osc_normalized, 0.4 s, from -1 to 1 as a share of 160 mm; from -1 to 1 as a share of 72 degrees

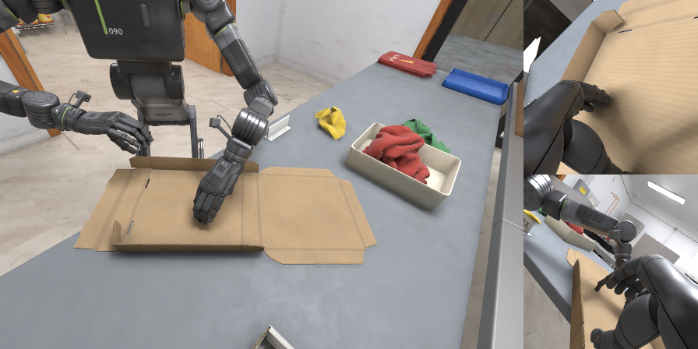R 358 18 92, 17 62 -76, 20 74 65, 57, tips 15 11 124, 21 83 125, 4 83 125, -12 84 121, -28 85 109. L 518 210 15, 3 0 -100, -65 76 -2, 96, tips 15 9 122, 21 -106 124, 4 -107 125, -13 -107 122, -28 -103 103. Base. Camera 933 202 526, -69 21 -69, 19 98 11

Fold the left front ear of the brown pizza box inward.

[-0.039, 0.009, -0.240, -0.007, -0.001, 0.011, -0.18, 0.000, 0.000, 0.000, 0.000, 0.000, 0.000, 0.000, 0.000, 0.000, 0.000, 0.000, 0.000, 0.000, 0.000, 0.000, 0.000, 0.000, 0.000, 0.000, 0.000, 0.000, -1.00, 0.000, 0.000, 0.000, 0.000, 0.000, 0.000, 0.004, -0.002, 0.008, 0.000, 0.000, 0.000, 0.000, 0.000, 0.000, 0.000, 0.000, 0.000]
